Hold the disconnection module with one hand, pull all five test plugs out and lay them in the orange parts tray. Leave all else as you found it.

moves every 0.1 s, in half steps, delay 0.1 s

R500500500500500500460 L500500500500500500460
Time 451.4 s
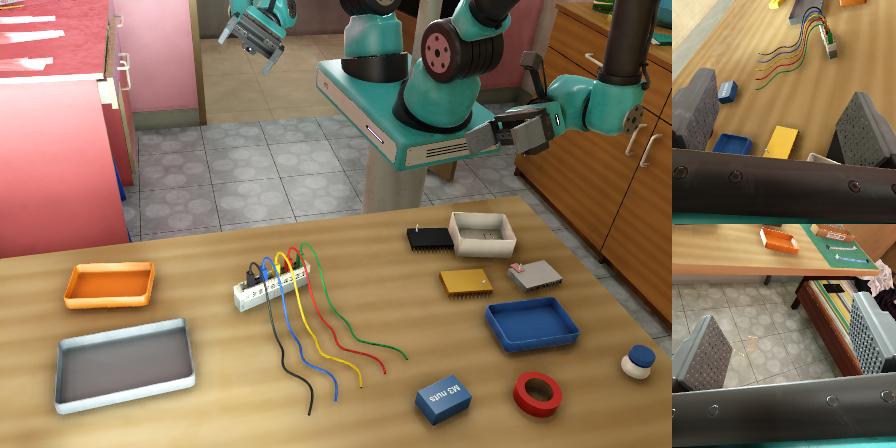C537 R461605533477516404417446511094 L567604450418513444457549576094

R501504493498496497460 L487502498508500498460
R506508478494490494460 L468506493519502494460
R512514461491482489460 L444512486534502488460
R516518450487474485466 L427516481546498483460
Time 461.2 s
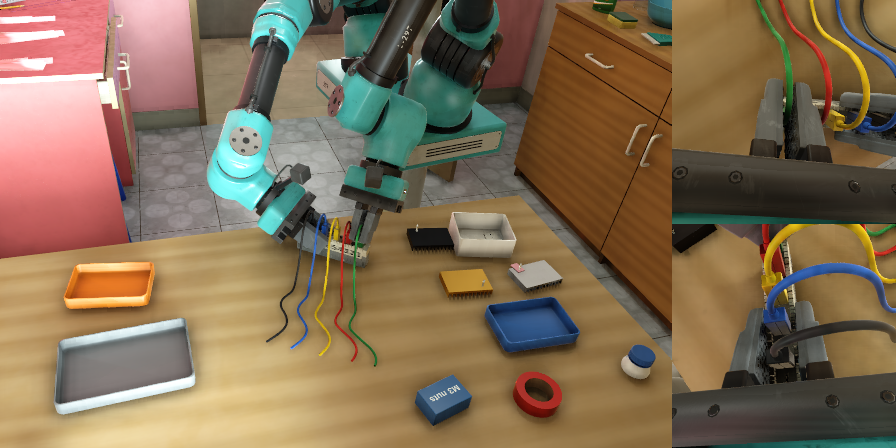C537 R509650440583547469465500406020 L519642432477583449409500542007

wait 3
L500494500
L500486500
L500480500
L500474500
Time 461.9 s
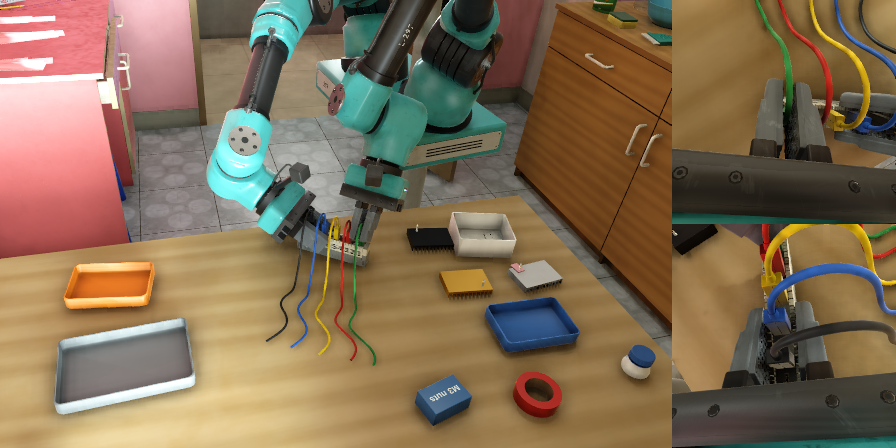C537 R509649439583546469465500406020 L519641432477583449409500542007

L500468500
L500466500
L500474500
L501478502
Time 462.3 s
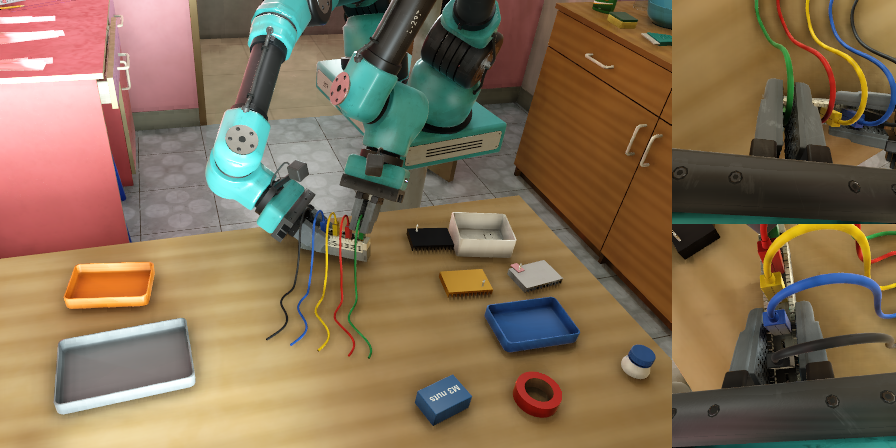C537 R509648439584544469465500406018 L519636432477583449409500541007

L503486501
hold
hold
hold
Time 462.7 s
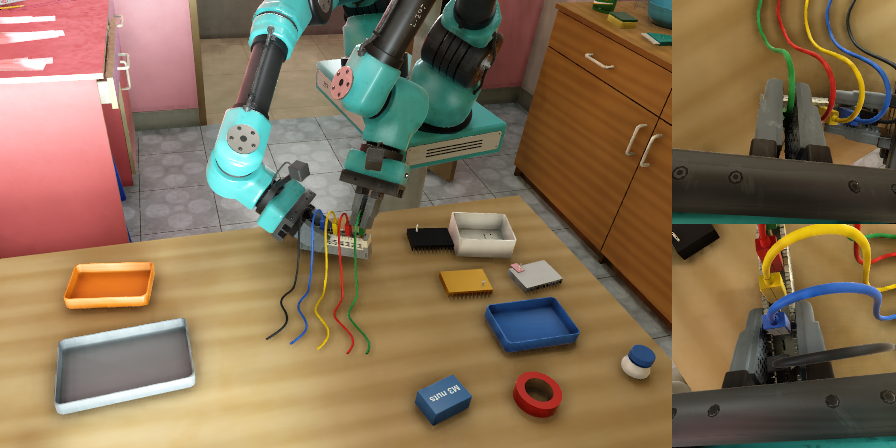C537 R509648439584545469465499406020 L519635432477583449409501541007

L501492502497502495500
L497494504494502490500
L496494505494500485500
L495494503495500487500
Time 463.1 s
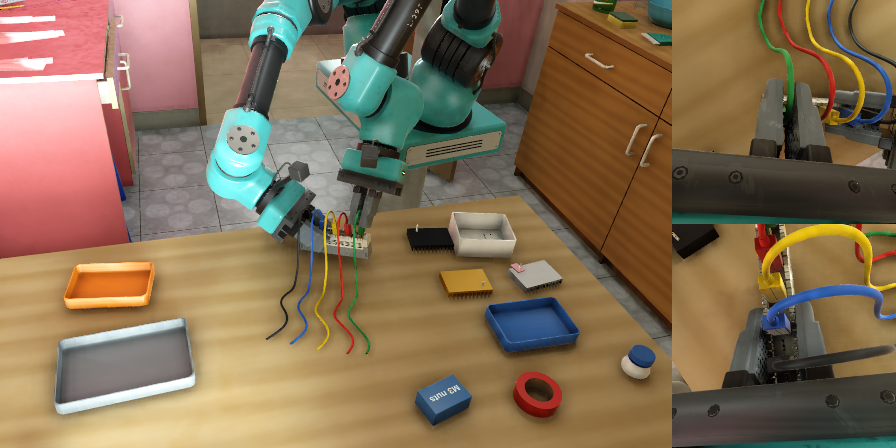C537 R509649439584545469465499406020 L518635433482583447409506541007

L497490502497502490500
L498490501
hold
hold
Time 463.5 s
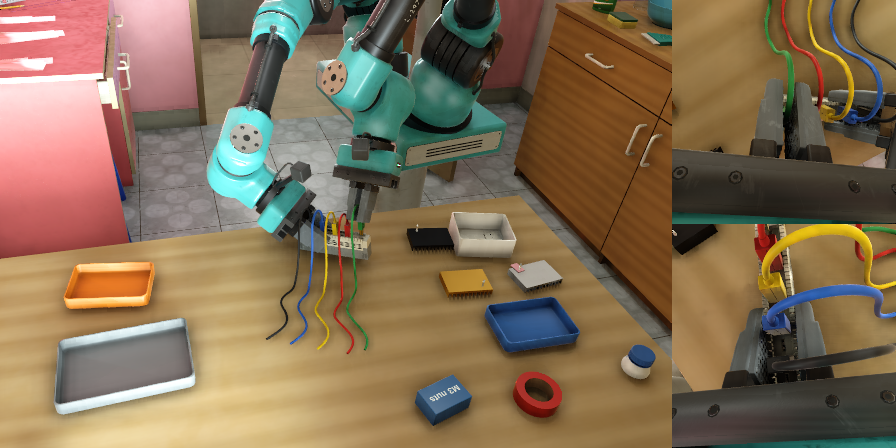C537 R509649439583547469465500406020 L517633433486583445410513542007

L500504500
hold
hold
R501504502 L499478498498498501500
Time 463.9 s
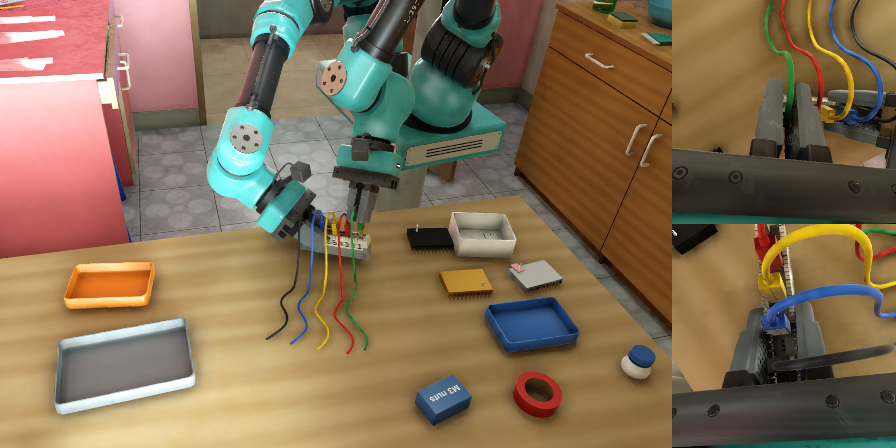C537 R509649439583547469466500406020 L517633433486583445410512542007

R501502502501500497510 L497454495497496502500
R500502500499500498506 L498426485491490508500
R500502500500500500500 L498412471485484515500
L492408465482480521500
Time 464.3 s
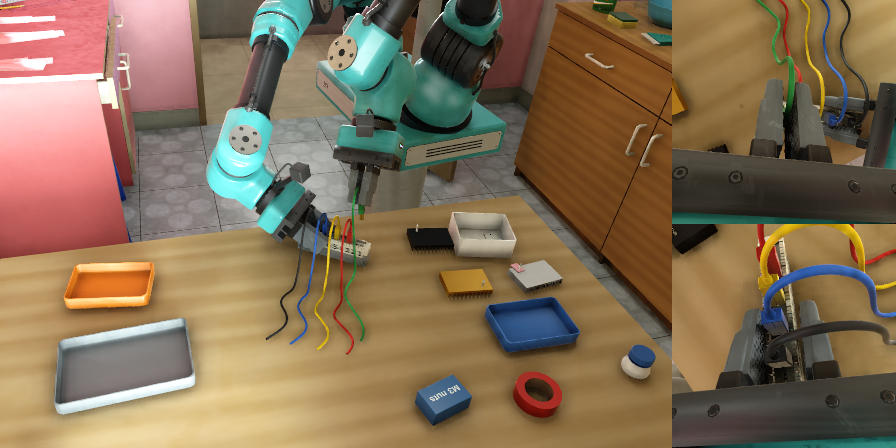C537 R509649440583547469466500406026 L517621431486579440407511536007

L480412461482478521500
R502502499 L463432459487474521500
R505504497 L447452459492472523500
R505506497 L432474460496472521500
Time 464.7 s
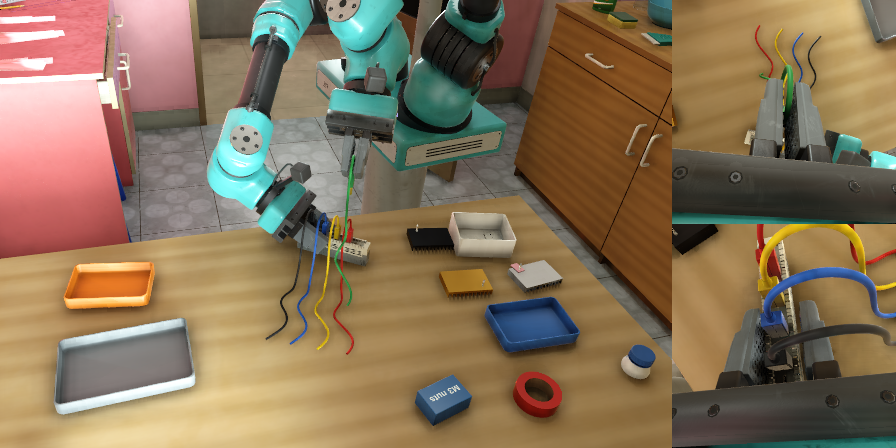C537 R509649440583547470466500406026 L511604422486570430402498518007

R505504497 L423486461496472521500
L420492460498470522500
L426494461498470522500
R500500500 L427494463498470522500
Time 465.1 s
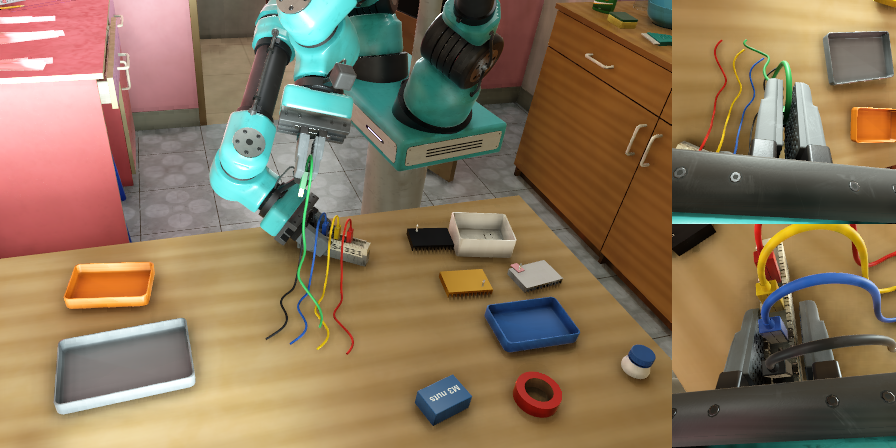C537 R510650439583547470466500406026 L495601413492566426402482495007

R500500500500500500474 L427494463498470522500
L429494464498470522500
L429498467498470522500
L428504474498470522500
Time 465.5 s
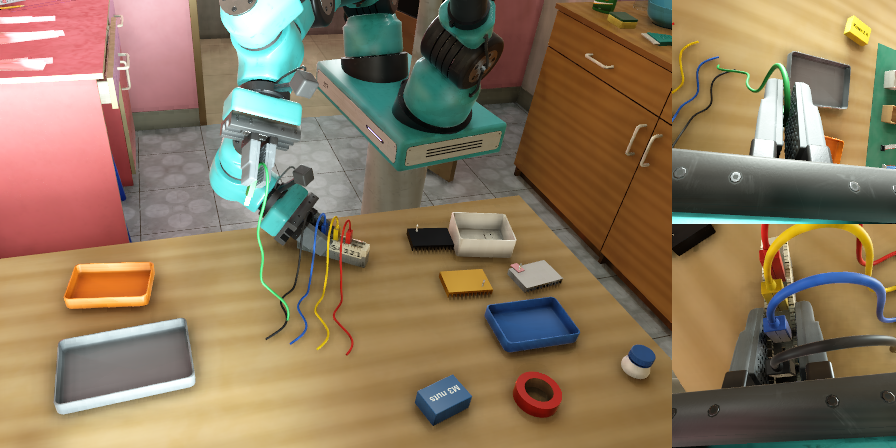C537 R510650439583547470466500406020 L479600405498565424410466473007

L426516479500470521500
L427530488504470519500
L426546498505470518500
L425560510507470517500
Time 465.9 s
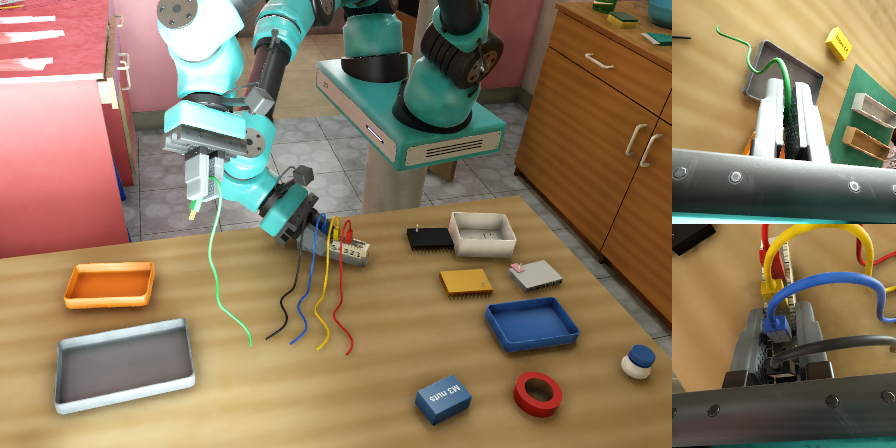C537 R510650439583547470466500406020 L463604402507567426425455453007

L425572517508470514500
L428576520509470511500
L429578521509470511500
L434580521507472512500
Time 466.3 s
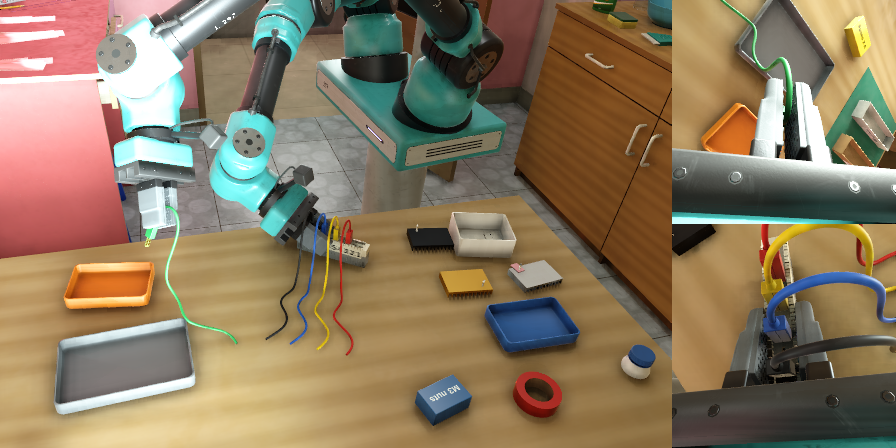C537 R510650439583547470466500406020 L446620405517572433443452434007

L439586518504474511500
L457588513502482508500
L477584508500490504500
L490568503
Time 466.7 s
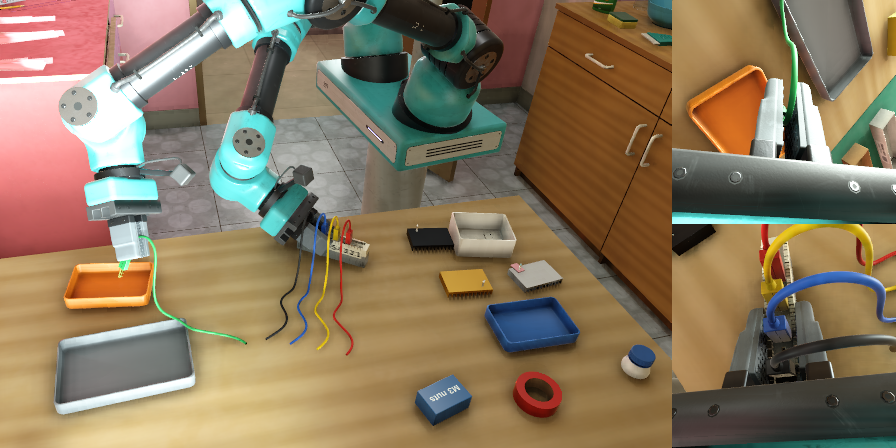C537 R510650439583547470466500406020 L435639409523575438459450424007

L498548501501498502500
L500524500
hold
hold
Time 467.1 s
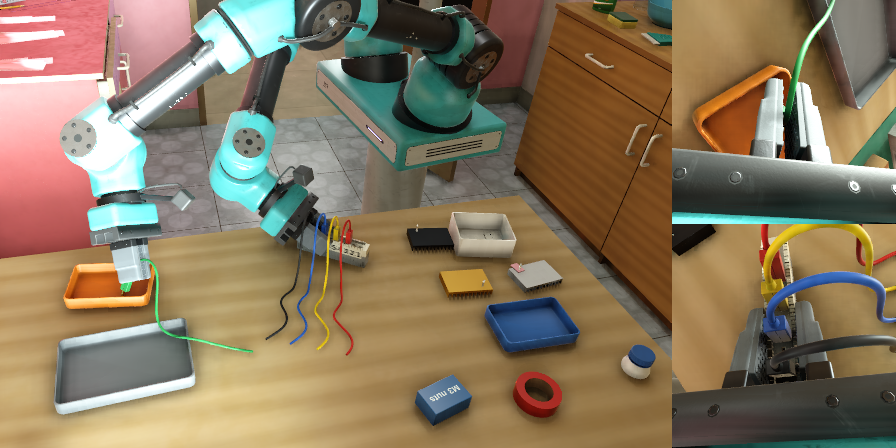C537 R510650439583547470466500406020 L434648409523576439460450423007

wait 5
L500500500500500500517
hold
hold
hold
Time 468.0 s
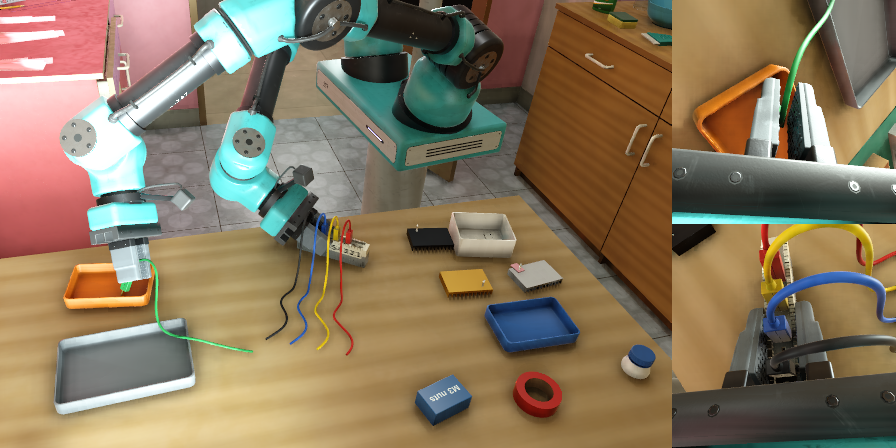C537 R510650439583547470466500406020 L434648409523576439460450423016

hold
hold
hold
hold
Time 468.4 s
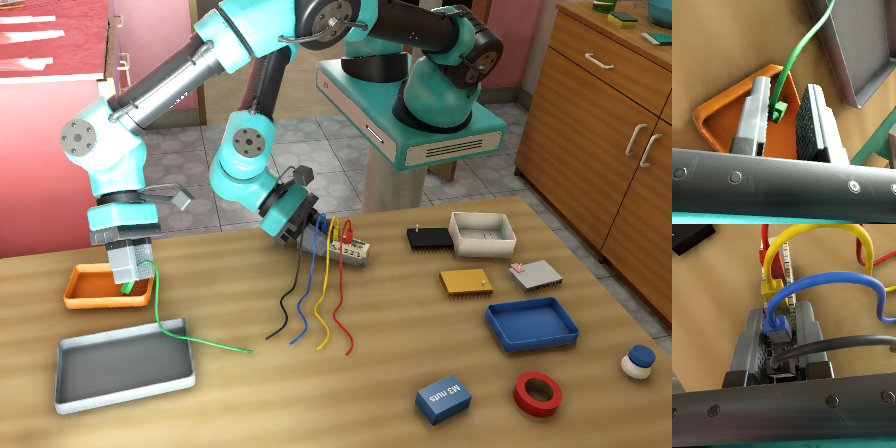C537 R510650439583547470466500406020 L434648409523576439460450423024

L498480505500500500518
L496456514
L495432519500502500500
L500420521499504498500
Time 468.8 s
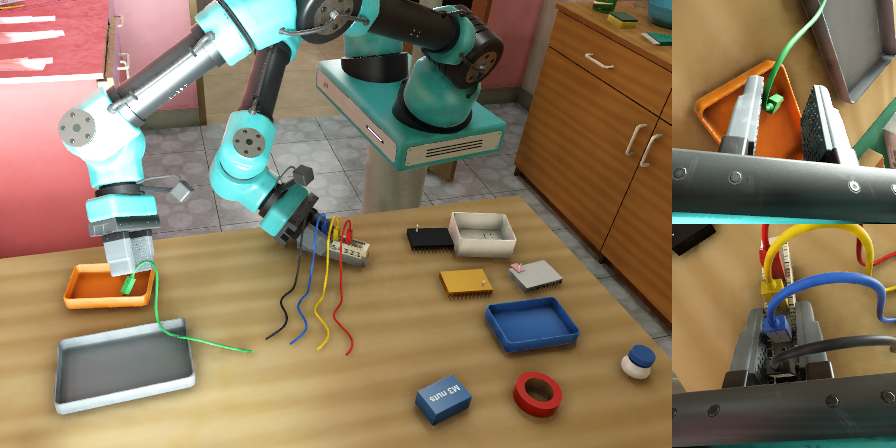C537 R510650439583547470466500406020 L434643411523576439460450423037

L520412512497512495500
L546416500496520493471
R502500499 L565420489493524492500
L572424485491526491500
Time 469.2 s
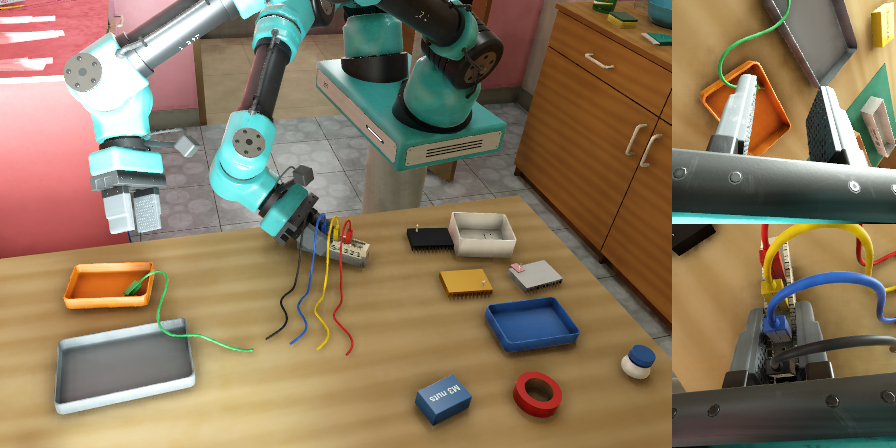C537 R510650439583547470466500406020 L438625413519574435452450428041

L574428481491526491500
L574428481491526491500
L576432487490528490500
L577438494490528490500
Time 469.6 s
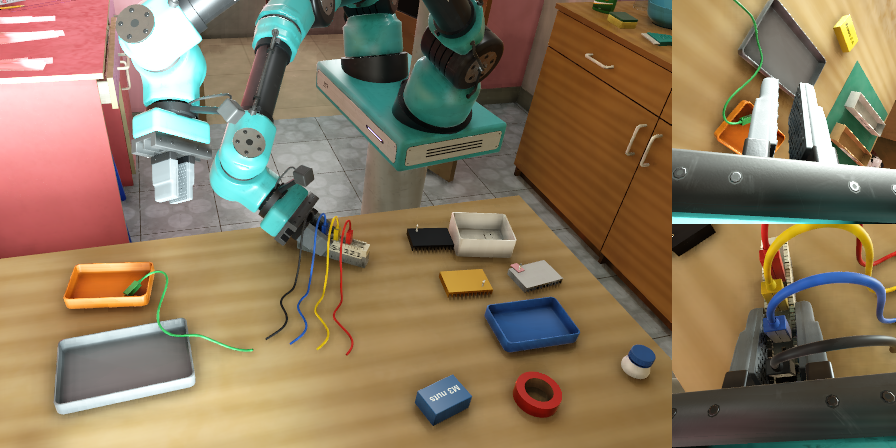C537 R510650439583547470466500406020 L455608409510568427436448443013

L580450503492530486500
L574468513494530485500
L569484525496532484500
L566496532499532482500
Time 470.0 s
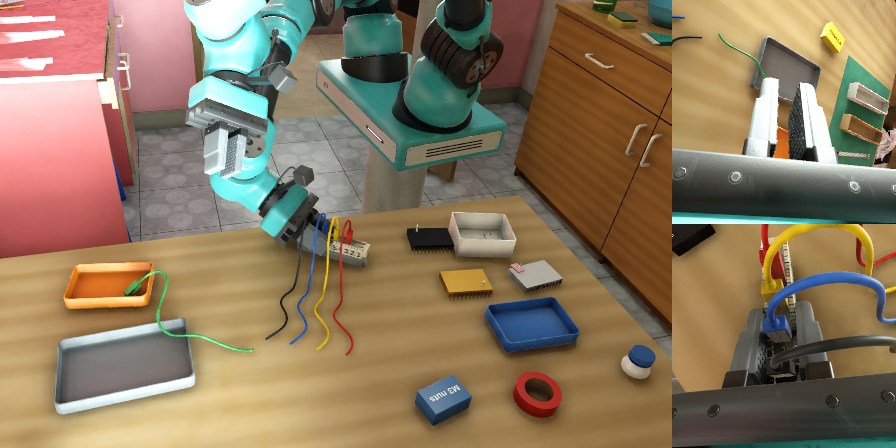C537 R510650439583547470466500406020 L472598410498563422420452464013

L566504536498530480500
L562510536499530482500
L563510538501530481500
L567510542501530481500
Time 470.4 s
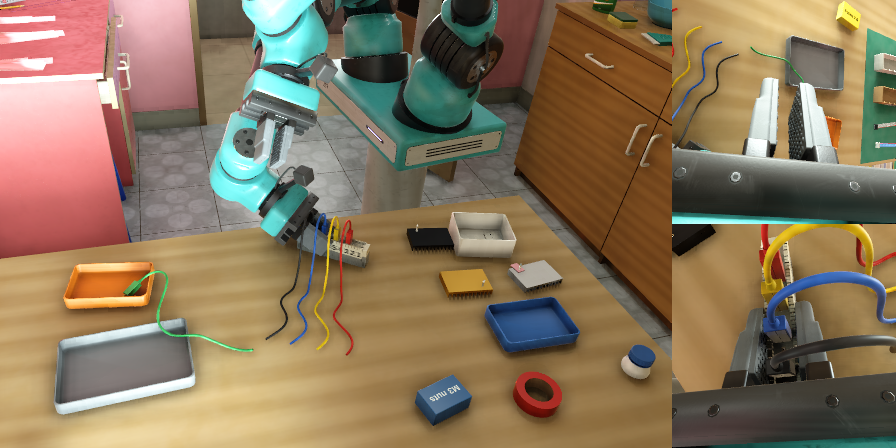C537 R510650439583547470466500406020 L486598417488563423408464485013

L568510544501532481500
L567510542501532481500
R500502500 L570514543501530481500
R500504500 L569524546501530481500
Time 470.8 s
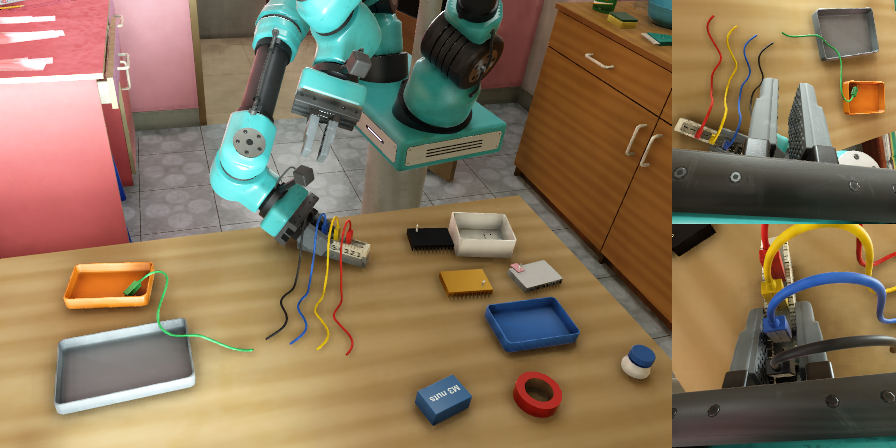C537 R510650439583547470466500406020 L501600427479565427403477508013

R500506500 L559544545507528480500
R500508500 L547566543513522479500
L531586540518518479500
R500510500 L519598533519514480500
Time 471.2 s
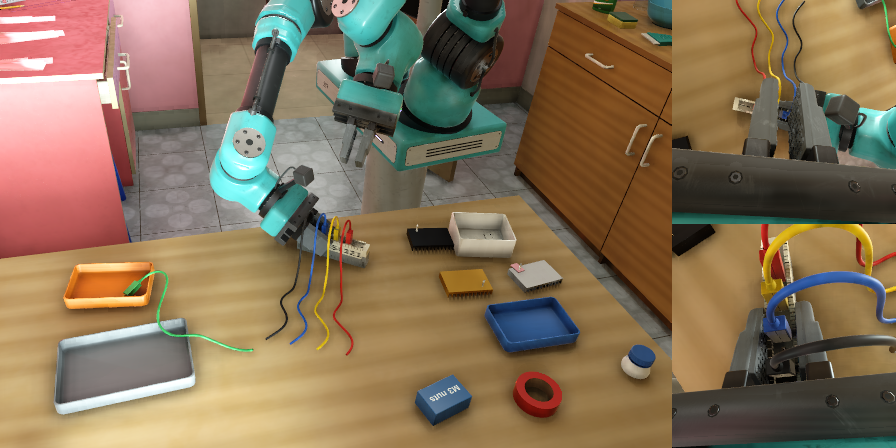C537 R510650439583547470466500406020 L514610437475572436404491528013

L509600516515510482500
L500594500513508486500
L495572487508504493500
L495544482
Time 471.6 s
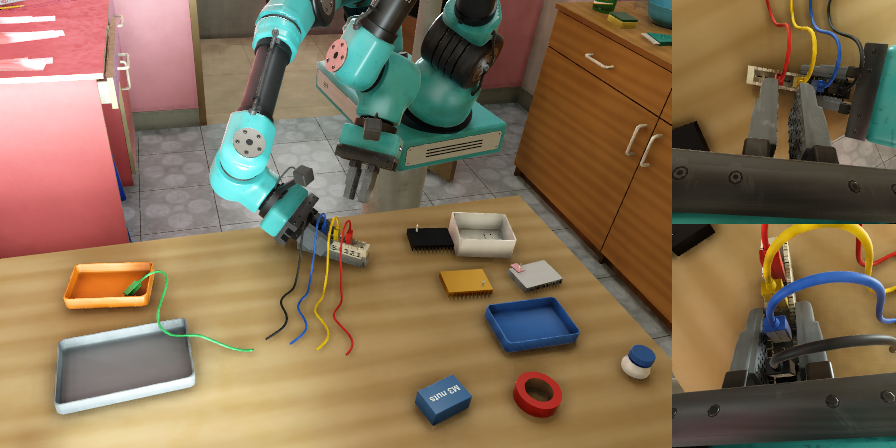C537 R510650439583547469465500406020 L516631440479582447407500536013

L496520489
L498506497
hold
hold
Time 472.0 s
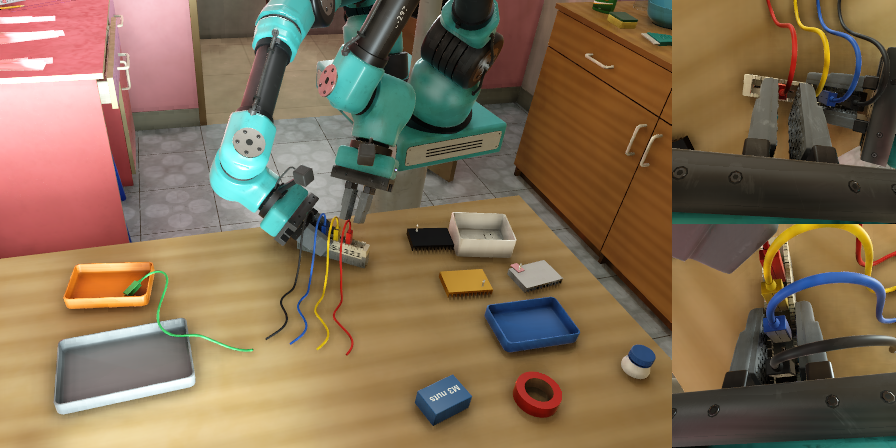C537 R510650439583547469465500406020 L515637438479583448407500536013

L498508492
L497516486
L496522484
L495522487
L494518490
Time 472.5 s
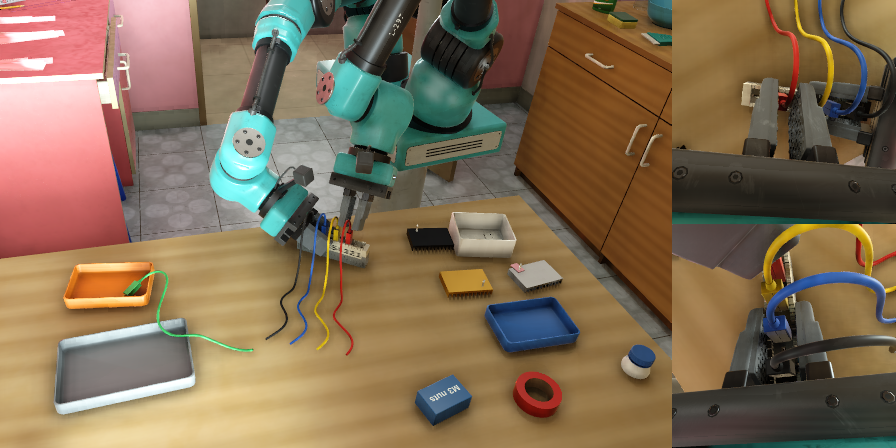C537 R510650439583547469465500406020 L515640436479583448407500536013

L496512493
hold
hold
L500500500500500500487
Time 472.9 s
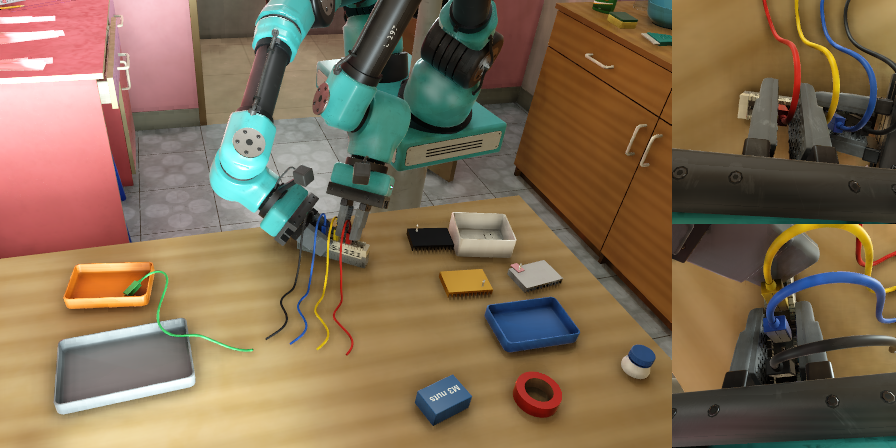C537 R510650439583547469466500406020 L514642434479583448407500536013

hold
hold
hold
hold
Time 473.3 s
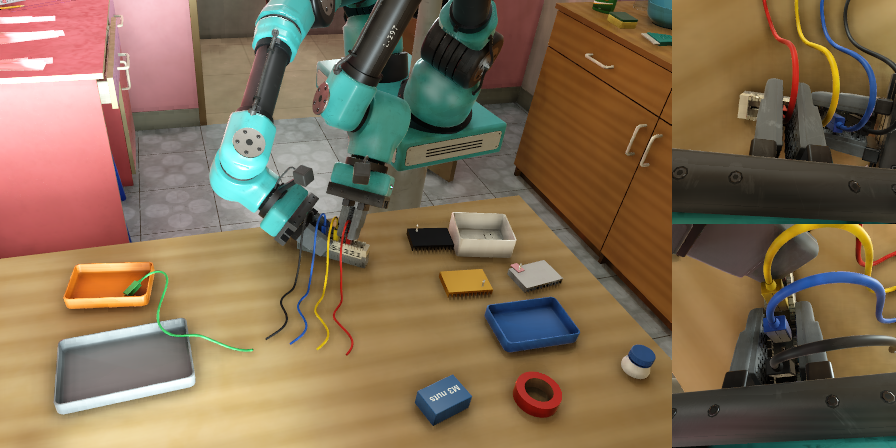C537 R510650439583547469466500406020 L514642434479583448407500536007

hold
L500494500499500498500
L500488500
L498480501501500497500
L498474501
L500472500499500498500
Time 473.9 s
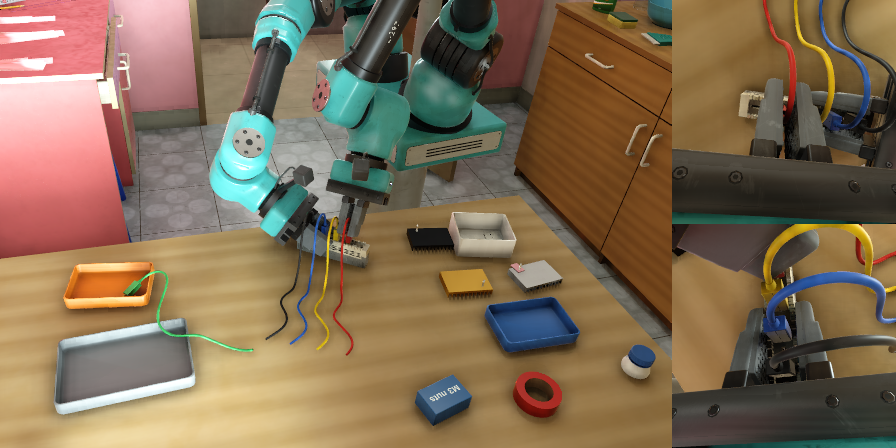C537 R510650439583547469465500406020 L514640434481583448407501536007

L499472498
L499482498
hold
hold
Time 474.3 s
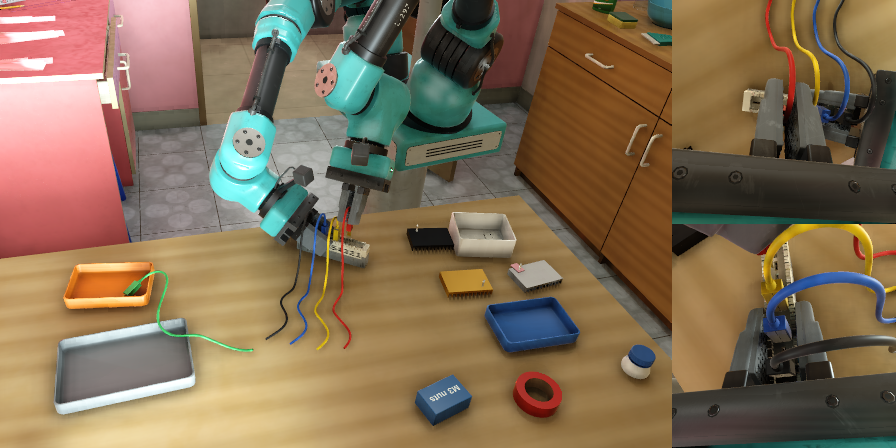C537 R510650439583547469465500406020 L514635434481583447407502536007

hold
L505480497
L508454493497498502500
L500426484491492509500
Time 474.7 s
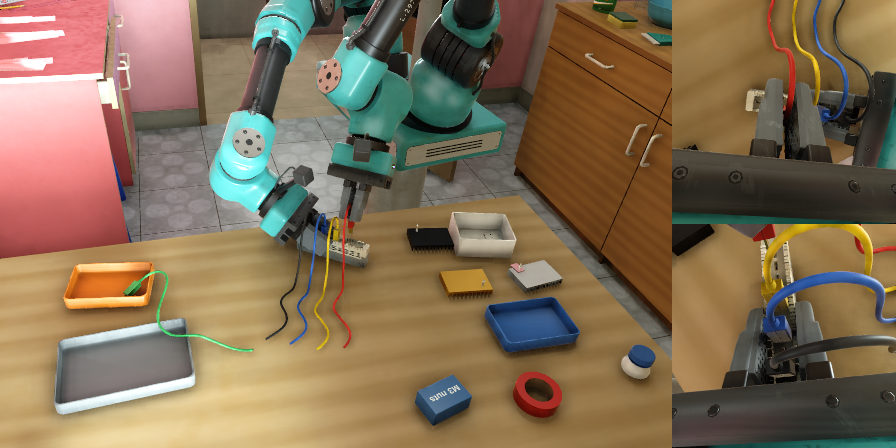C537 R510650439583547469465500406020 L515632434481583447407502536007

L491406475485488515500
L481402470483484519500
L472406463482480521500
L459426459487476521500
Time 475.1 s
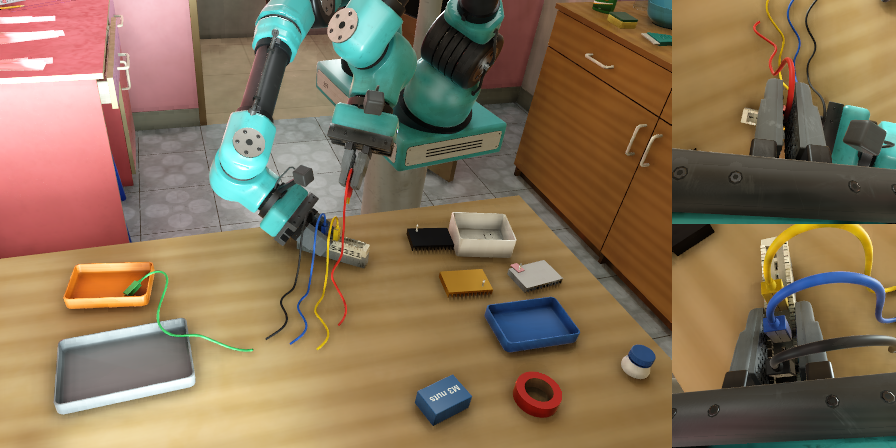C537 R510650439583547469465500406020 L512612428478574436404494526007

L445448455491472521500
L435470454495470519500
L431486454496468518500
L427492456497468520500
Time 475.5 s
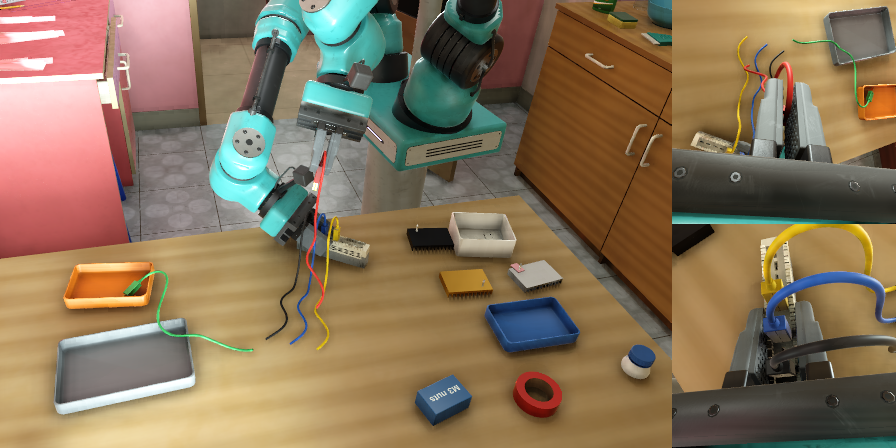C537 R510650439583547469466500406020 L499602418483567428402480505007

L431494459499468519500
L433494458499468519500
L435494458498470517500
L435494461498470517500
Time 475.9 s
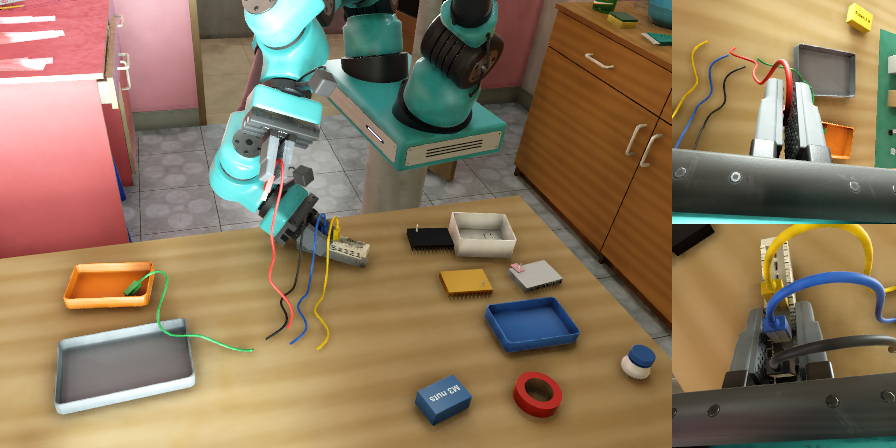C537 R510650439583547469465500406020 L484600409492564424408467481007

L434498464499468519500
L431510470502468520500
L426522478504470519500
L423538490504470516500
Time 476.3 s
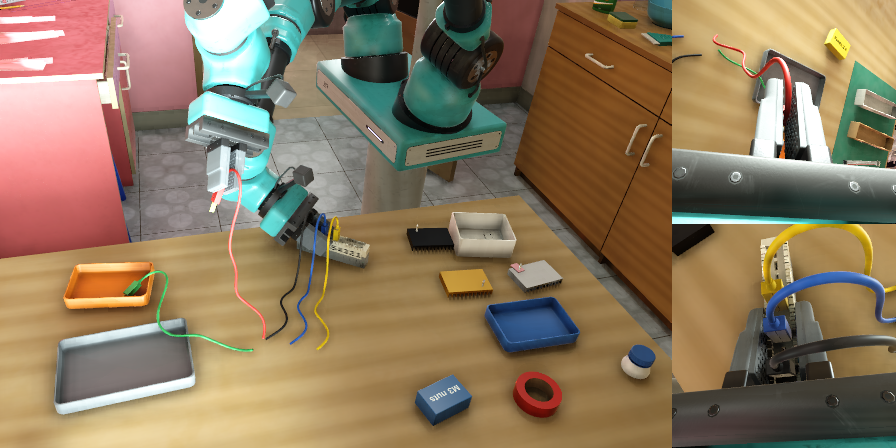C537 R510650439583547469465500406020 L469601402502565424420455460007

L420552501506470515500
L419564511509472511500
L421570519509474509500
L422574521508474509500
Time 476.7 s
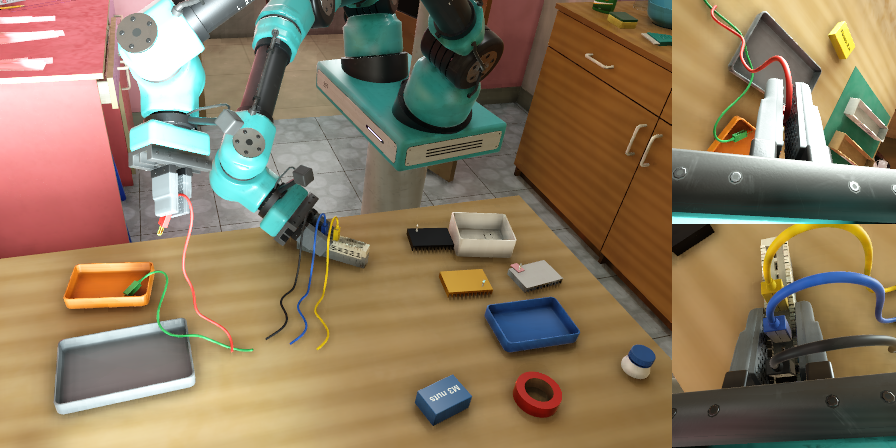C537 R510650439583547469465500406020 L452613403512569429436451441007

L425572521506474510500
L428576520506474510500
L435582518506476510500
L454584512504484507500
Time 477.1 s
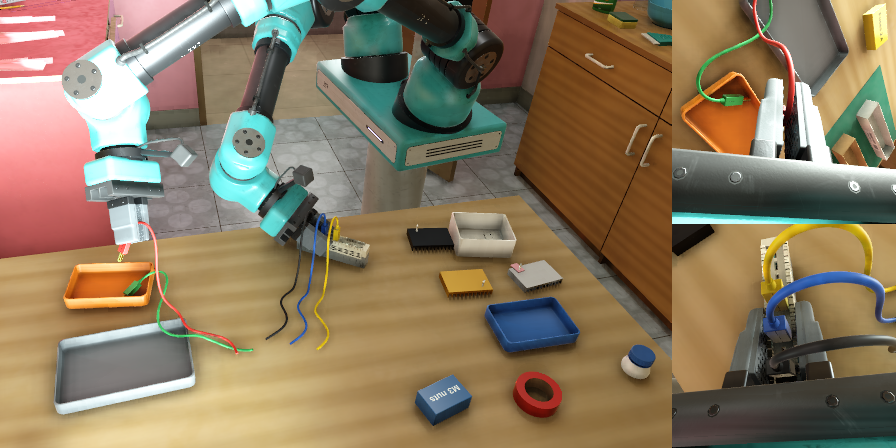C537 R510650439583547469465500406020 L435629407521574436453450427007

L472584507502490503500
L490568503
L498548501501500502500
L500524500
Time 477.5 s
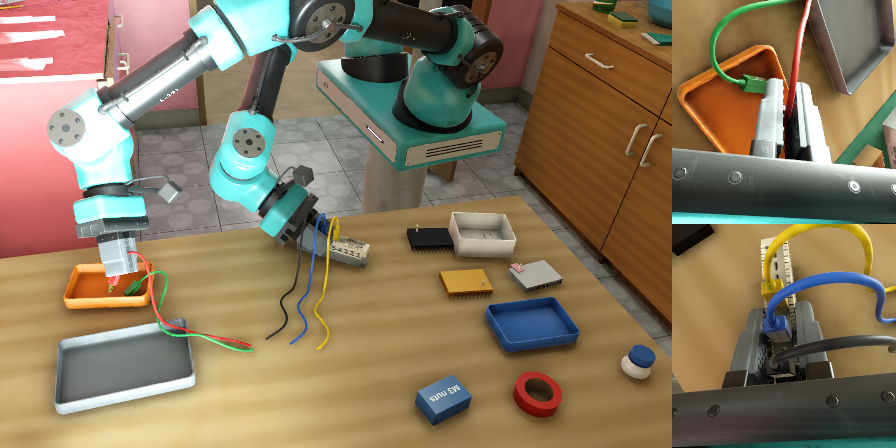C537 R510650439583547469465500406020 L430646409523576439460450423007

hold
L500500500
hold
L502500499500500500517
hold
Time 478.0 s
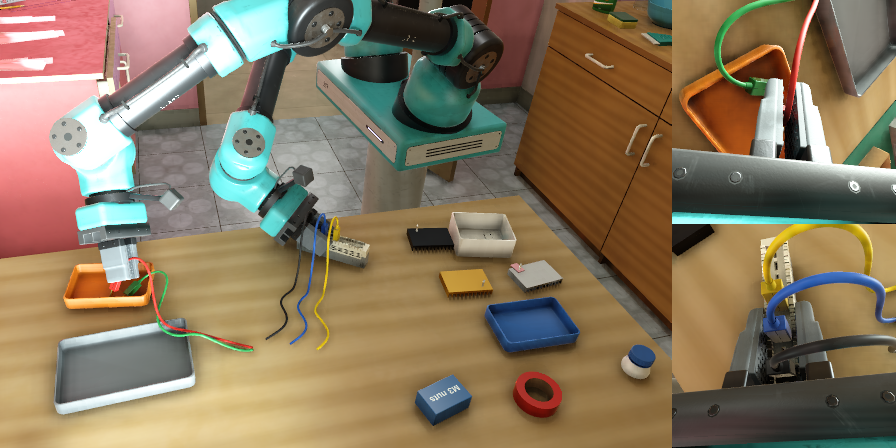C537 R510650439583547469465500406020 L430648409523576439460450423007

L500500500
hold
hold
hold
